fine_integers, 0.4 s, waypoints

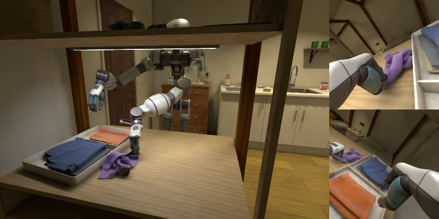R 765 -402 1043, 9 -1 -100, 100 1 9, 38, tips 21 29 153, 30 87 154, 6 87 155. L 948 -51 846, 28 14 -95, -87 -39 -31, 0, tips 21 -45 154, 31 -61 155, 6 -60 154. Base. Camera 1846 365 1383, -93 -25 -27, -25 97 0
76486,-40171,104317,21586,21846,899,3782,2116,2888,15313,2955,8730,15416,594,8690,15460,94751,-5123,84571,-24058,15509,-2373,0,2094,-4529,15378,3096,-6142,15456,647,-5981,15372,0,0,0

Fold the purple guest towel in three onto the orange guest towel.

76494,-40188,104269,21589,21849,897,3764,2108,2901,15313,2994,8715,15397,591,8682,15463,94564,-5066,85463,-24060,15505,-2369,3,2548,-7992,13908,2783,-3858,14420,670,-5157,14946,2,-6,0
